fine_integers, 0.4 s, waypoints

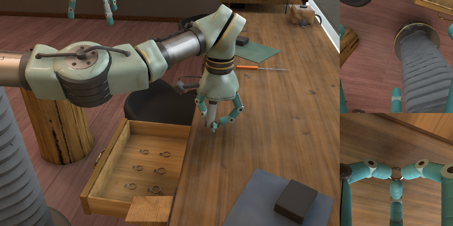R 607 -485 225, 0 0 -100, 82 57 0, 16, tips 0 -16 132, 14 8 131, -14 8 132. L 531 -19 400, 0 0 -100, 0 -100 0, 142, tips 0 82 147, 71 -41 147, -71 -41 147. Camera 190 -926 670, 45 69 -56, 83 -56 -2
60737,-48501,22477,-14612,-27792,57,1609,0,-1622,13181,1362,811,13148,-1400,785,13156,53128,-1922,39955,-31398,-25,31,14210,0,8201,14656,7108,-4107,14653,-7109,-4105,14653

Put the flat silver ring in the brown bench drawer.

56911,-44594,26487,-15591,-27242,54,146,0,-1410,13062,1162,611,13048,-1067,630,12975,53088,-1901,39968,-31401,-21,27,14210,0,8202,14657,7108,-4107,14653,-7109,-4105,14653
